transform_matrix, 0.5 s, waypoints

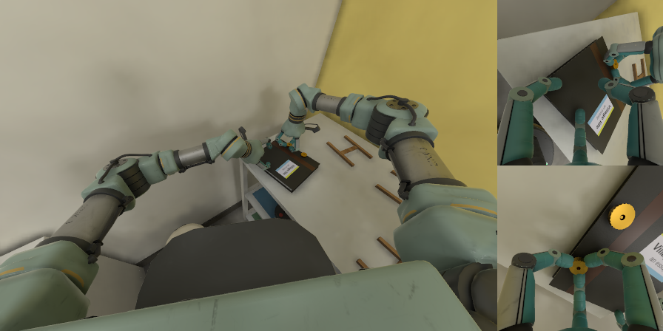R 612 -268 802, 0 0 -100, -65 76 0, 18, tips 0 -19 131, 15 7 131, -14 7 131. L 554 -141 829, 41 -58 -71, 41 -58 70, 64, tips 0 40 146, 35 -20 147, -35 -20 147. Base. Head -8 51. Camera 101 -12 1340, 62 -9 -78, -14 -99 0
right matrix: -0.762 -0.647 -0.001 0.612 -0.647 0.762 0.004 -0.268 -0.002 0.004 -1.000 0.802; gripper: 0.018; thumb: 0.000 -0.019 0.131; index: 0.015 0.007 0.131; middle: -0.014 0.007 0.131
left matrix: 0.819 0.406 0.405 0.554 0.574 -0.582 -0.576 -0.141 0.002 0.704 -0.710 0.829; gripper: 0.064; thumb: 0.000 0.040 0.146; index: 0.035 -0.020 0.147; middle: -0.035 -0.020 0.147
base: 0.000 0.000 0.000
head: -0.141 0.889

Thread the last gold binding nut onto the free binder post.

right matrix: -0.812 0.584 -0.004 0.614 0.584 0.812 0.002 -0.268 0.005 -0.001 -1.000 0.803; gripper: 0.002; thumb: 0.000 -0.005 0.121; index: 0.005 -0.002 0.123; middle: -0.002 -0.006 0.120
left matrix: 0.818 0.414 0.401 0.553 0.576 -0.585 -0.571 -0.140 -0.002 0.698 -0.716 0.822; gripper: 0.070; thumb: 0.000 0.040 0.147; index: 0.034 -0.027 0.147; middle: -0.035 -0.028 0.148
